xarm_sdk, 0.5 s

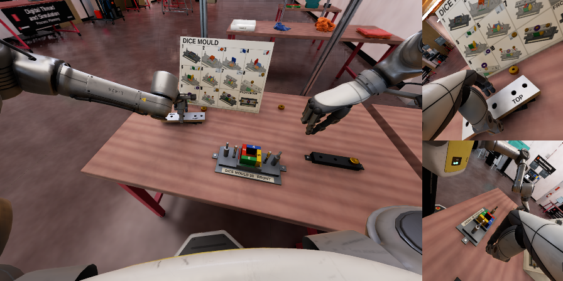R 402 -348 153, 0 0 -100, 15 99 0, 0, tips 17 43 133, 18 56 135, 7 47 73, -11 44 65. L 666 67 32, 0 0 -100, -100 7 0, 67, tips 12 -9 134, 25 -92 136, 7 -93 135, -11 -43 72. Base. Camera 131 -10 466, 64 -7 -77, -10 -99 0
right.set_servo_cartesian([401.6, -348.3, 152.9, -179.9, 0.3, 171.5])
right.set_gripper_position(0)
right.move_thumb(17.4, 42.8, 133.2)
right.move_index(18.5, 55.6, 135.5)
right.move_middle(7.2, 47.4, 73.3)
right.move_ring(-11.1, 44.1, 65.5)
left.set_servo_cartesian([665.8, 67.1, 32.0, 179.8, -0.3, -94.2])
left.set_gripper_position(549)
left.move_thumb(11.8, -9.4, 134.1)
left.move_index(25.4, -92.4, 135.5)
left.move_middle(6.7, -92.7, 135.4)
left.move_ring(-10.5, -43.5, 71.5)
base.move(0.0, 0.0, 0.0)

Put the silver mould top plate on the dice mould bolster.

right.set_servo_cartesian([401.6, -348.4, 152.8, -179.9, 0.3, 171.5])
right.move_thumb(18.1, 45.8, 132.2)
right.move_index(19.1, 52.4, 134.4)
right.move_middle(7.2, 47.4, 73.8)
right.move_ring(-11.1, 44.5, 66.2)
left.set_servo_cartesian([665.2, 67.3, 26.4, 179.9, -0.3, -94.2])
left.set_gripper_position(496)
left.move_thumb(12.8, -13.4, 134.1)
left.move_index(25.4, -88.4, 135.5)
left.move_middle(6.7, -87.7, 135.4)
left.move_ring(-10.5, -43.5, 71.6)
